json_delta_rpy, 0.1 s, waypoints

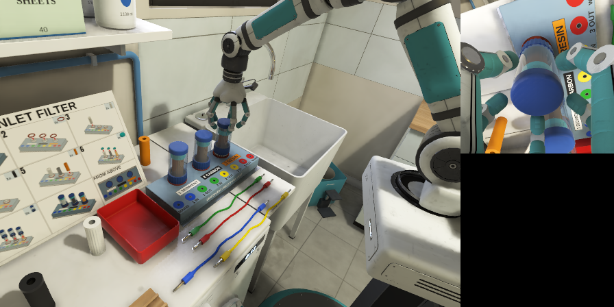R 600 -183 170, 0 0 -100, -5 100 0, 70, tips 0 -43 146, 41 -13 146, 25 34 146, -25 35 146, -41 -14 146. Base. Camera 350 576 599, 23 -79 -57, -92 -36 14

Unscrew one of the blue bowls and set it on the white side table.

{"arm": {"position": {"x": -0.1, "y": 0.4, "z": 0.5}, "rotation": {"roll": -0.1, "pitch": 0.0, "yaw": -48.5}, "grip": 0.45, "thumb": {"thumb_x": 0.0, "thumb_y": -0.4, "thumb_z": -0.1}, "index": {"index_x": 1.0, "index_y": -0.5, "index_z": -0.1}, "middle": {"middle_x": 0.0, "middle_y": 0.1, "middle_z": -0.1}, "ring": {"ring_x": -0.1, "ring_y": 0.3, "ring_z": 0.1}, "little": {"little_x": -0.2, "little_y": -0.5, "little_z": -0.1}}, "base": {"forward": 0.7, "left": 0.5, "turn_left": 0.0}}
